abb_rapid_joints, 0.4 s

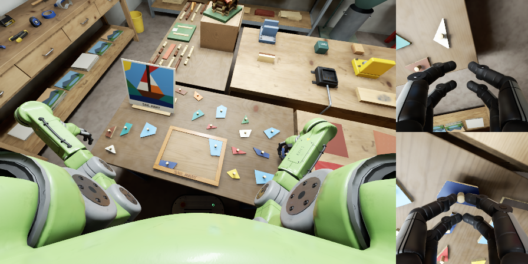R joints 41 -30 70 60 136 125 -93, 353 -435 62, 0 0 -100, -99 -14 0, 9, tips 18 -14 146, 18 11 146, -18 8 144, -18 -7 144. L joints 50 5 49 54 52 -137 -31, 386 561 111, 0 0 -100, -84 54 0, 18, tips 18 17 146, 18 -17 146, -18 -16 146, -18 16 146. Torso joints 816. Base. Head 0 62. Camera 97 1 784, 47 0 -88, 0 -100 0
T_ROB_R: MoveAbsJ [41.1,-29.8,70.5,59.9,136.0,125.0,-93.1], vmax, fine, tool0;
T_ROB_R: g_MoveTo 8.9;
T_ROB_R: Set_thumb [18.4,-13.6,145.7];
T_ROB_R: Set_index [18.4,11.4,145.5];
T_ROB_R: Set_middle [-18.4,7.6,143.8];
T_ROB_R: Set_ring [-18.4,-7.2,144.0];
T_ROB_L: MoveAbsJ [50.1,5.1,48.5,54.0,52.2,-137.2,-30.6], vmax, fine, tool0;
T_ROB_L: g_MoveTo 17.6;
T_ROB_L: Set_thumb [18.4,16.6,146.1];
T_ROB_L: Set_index [18.4,-17.0,146.2];
T_ROB_L: Set_middle [-18.4,-16.4,146.2];
T_ROB_L: Set_ring [-18.4,16.5,146.2];
Set_torso [816.3];
Set_base [0.0,0.0,0.0];
Set_head [0.3,62.0];

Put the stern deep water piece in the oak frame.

T_ROB_R: MoveAbsJ [24.9,-34.3,73.5,63.2,134.1,128.4,-94.2], vmax, fine, tool0;
T_ROB_R: g_MoveTo 0.0;
T_ROB_R: Set_thumb [18.4,-10.5,144.5];
T_ROB_R: Set_index [18.4,6.8,144.0];
T_ROB_R: Set_middle [-18.4,7.1,143.4];
T_ROB_R: Set_ring [-18.4,-7.0,143.7];
T_ROB_L: Set_thumb [18.4,16.1,146.1];
T_ROB_L: Set_index [18.4,-17.1,146.2];
T_ROB_L: Set_middle [-18.4,-16.7,146.3];
T_ROB_L: Set_ring [-18.4,16.7,146.3];
Set_base [0.1,0.0,0.0];
Set_head [0.4,61.8];
